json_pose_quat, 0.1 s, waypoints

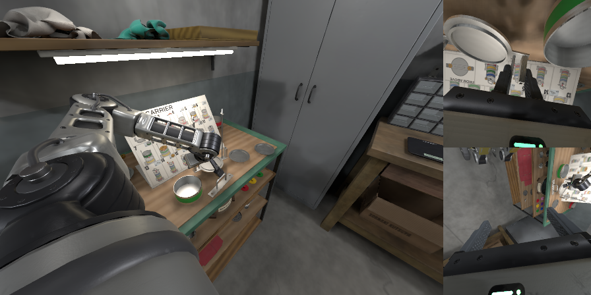R 220 -260 1268, 11 52 -85, -13 85 50, 110. L 322 484 945, 7 61 -79, -99 11 0, 27. Base. Head 49 35. Camera 96 66 1354, 54 61 -58, 75 -66 0
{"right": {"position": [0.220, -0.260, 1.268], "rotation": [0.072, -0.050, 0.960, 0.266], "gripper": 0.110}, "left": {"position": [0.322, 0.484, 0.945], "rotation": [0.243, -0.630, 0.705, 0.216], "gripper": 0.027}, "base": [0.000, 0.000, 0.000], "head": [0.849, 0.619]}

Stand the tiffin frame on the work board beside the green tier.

{"right": {"position": [0.222, -0.260, 1.268], "rotation": [0.072, -0.045, 0.960, 0.265]}, "left": {"position": [0.323, 0.484, 0.946], "rotation": [0.247, -0.633, 0.701, 0.215], "gripper": 0.000}, "base": [-0.001, 0.000, 0.000], "head": [0.833, 0.618]}
